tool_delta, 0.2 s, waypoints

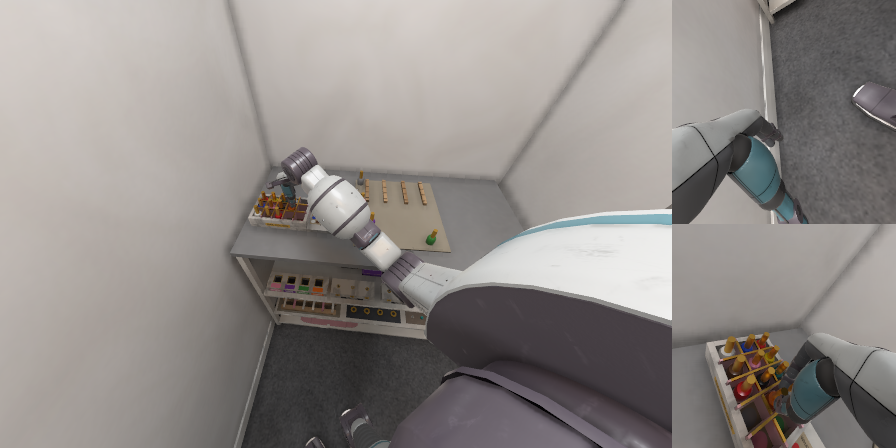R -178 600 651, 0 100 -1, -46 0 89, 2, tips 21 41 153, 24 72 155, 9 56 79. L -333 1268 -234, 4 84 -54, 37 -51 -78, 119, tips 22 14 152, 30 -130 154, 6 -130 154. Base. Head -32 49. Camera 1540, 0 75 66, 100 0 0

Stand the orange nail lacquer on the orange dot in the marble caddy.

R500500505500500500498t502511496i502488496m500500500 L500500500i500500500m500500500 B500500500 E500500
